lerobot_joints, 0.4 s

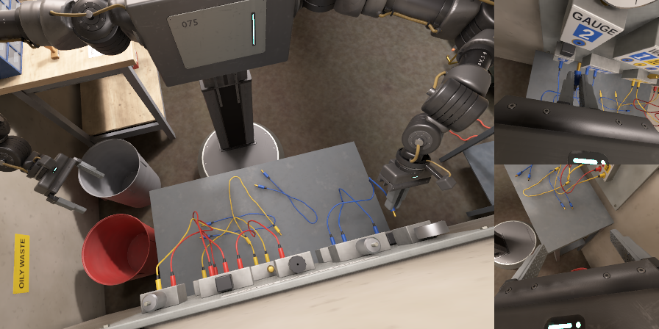R joints 66 106 -96 121 -24 21 27, 343 -462 290, 45 58 -68, 89 -29 35, 110. L joints 85 60 -84 114 -64 -21 143, 578 335 334, 53 -17 -83, 1 -98 21, 10. Torso joints 915. Base. Camera 649 -33 1078, -33 4 -94, 22 97 -4
{"right_j1.pos": 66.1, "right_j2.pos": 105.6, "right_j3.pos": -96.0, "right_j4.pos": 120.7, "right_j5.pos": -24.0, "right_j6.pos": 21.2, "right_j7.pos": 26.7, "right_grip.pos": 100, "left_j1.pos": 85.2, "left_j2.pos": 59.7, "left_j3.pos": -84.1, "left_j4.pos": 114.2, "left_j5.pos": -64.1, "left_j6.pos": -20.8, "left_j7.pos": 142.9, "left_grip.pos": 9, "t1.pos": 915.0, "forward.pos": 0.0, "left.pos": 0.0, "turn_left.pos": 0.0}

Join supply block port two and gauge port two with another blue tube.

{"right_j1.pos": 66.1, "right_j2.pos": 105.6, "right_j3.pos": -96.1, "right_j4.pos": 120.6, "right_j5.pos": -23.9, "right_j6.pos": 21.2, "right_j7.pos": 26.7, "right_grip.pos": 100, "left_j1.pos": 85.7, "left_j2.pos": 58.2, "left_j3.pos": -83.4, "left_j4.pos": 108.1, "left_j5.pos": -63.9, "left_j6.pos": -18.7, "left_j7.pos": 139.2, "left_grip.pos": 0, "t1.pos": 915.0, "forward.pos": -0.1, "left.pos": 0.0, "turn_left.pos": 0.0}
